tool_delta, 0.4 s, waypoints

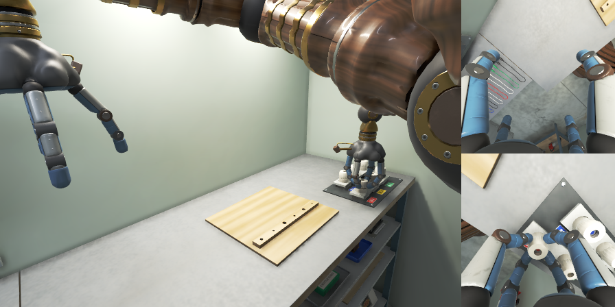R 513 432 900, 0 100 0, 80 0 60, 37, tips 0 -28 178, 28 0 178, 0 28 178, -28 0 178. L -302 110 377, 0 100 0, 76 0 65, 195, tips 0 110 179, 110 0 179, 0 -110 179, -110 0 179. Base. Camera 501, -2 30 95, 100 5 0

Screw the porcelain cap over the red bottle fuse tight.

R499500500500500507505t500496499i502500500m500502500r496500500 L500500500500500500500
